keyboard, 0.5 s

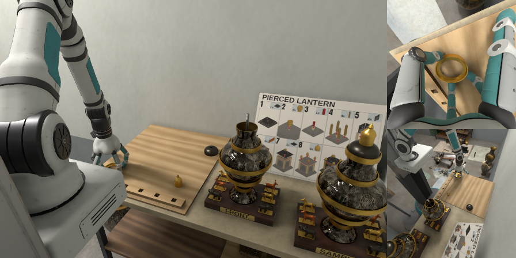R -355 616 835, 0 100 -1, 99 0 -15, 67, tips 0 -41 146, 107 -35 135, 25 34 147, -24 34 146, -108 -35 133. Base. Camera 641, -2 48 88, 100 5 0

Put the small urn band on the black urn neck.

> r31 x16 index -8 3 5 middle -1 -1 0 ring 0 -2 -1 little 9 3 6
